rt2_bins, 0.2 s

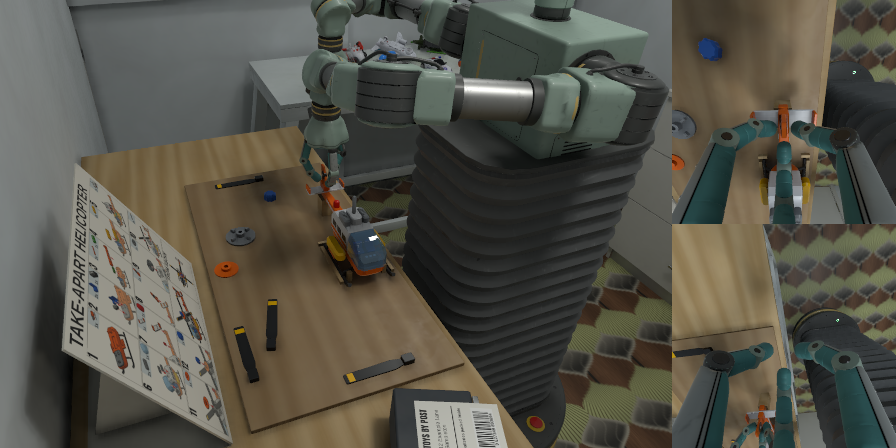R 285 -415 159, 1 0 -100, -78 63 0, 29, tips 0 -23 147, 20 11 146, -19 11 147. L 383 -177 105, -2 -3 -100, -88 -47 3, 20, tips 0 18 146, 16 -9 146, -15 -9 146. Base. Camera 733 745 686, -31 -75 -58, -93 37 2

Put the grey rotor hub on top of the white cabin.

0 130 130 127 128 128 128 203 128 128 128 128 128 128 128 128 128 128 128 146 128 128 128 215 128 129 128 129 128 129 127 128 128 128 128 128
